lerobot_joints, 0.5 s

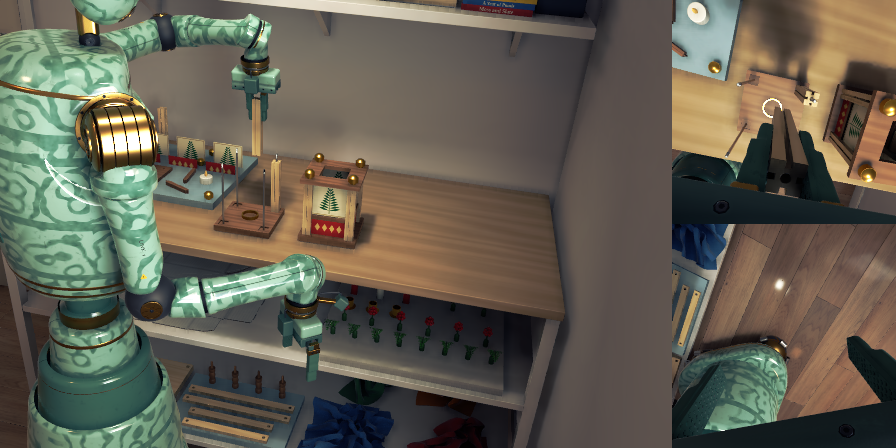R joints 6 -1 11 100 136 123 126, 370 -297 722, 0 0 -100, 0 -100 0, 110. L joints 100 44 -84 108 131 -126 158, 476 216 1078, 10 11 -99, 77 -64 1, 22. Torso joints 346. Base. Camera -112 -1284 1625, 43 77 -47, 89 -46 6
{"right_j1.pos": 6.1, "right_j2.pos": -1.4, "right_j3.pos": 11.3, "right_j4.pos": 99.7, "right_j5.pos": 136.1, "right_j6.pos": 122.8, "right_j7.pos": 126.0, "right_grip.pos": 100, "left_j1.pos": 99.8, "left_j2.pos": 43.9, "left_j3.pos": -83.6, "left_j4.pos": 107.7, "left_j5.pos": 131.1, "left_j6.pos": -125.6, "left_j7.pos": 157.8, "left_grip.pos": 20, "t1.pos": 346.4, "forward.pos": 0.0, "left.pos": 0.0, "turn_left.pos": 0.0}

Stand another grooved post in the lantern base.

{"right_j1.pos": 6.1, "right_j2.pos": -1.6, "right_j3.pos": 11.4, "right_j4.pos": 99.1, "right_j5.pos": 136.3, "right_j6.pos": 122.1, "right_j7.pos": 126.2, "right_grip.pos": 100, "left_j1.pos": 109.5, "left_j2.pos": 31.4, "left_j3.pos": -94.3, "left_j4.pos": 106.4, "left_j5.pos": 132.4, "left_j6.pos": -114.8, "left_j7.pos": 162.8, "left_grip.pos": 11, "t1.pos": 348.6, "forward.pos": 0.0, "left.pos": 0.0, "turn_left.pos": 0.0}
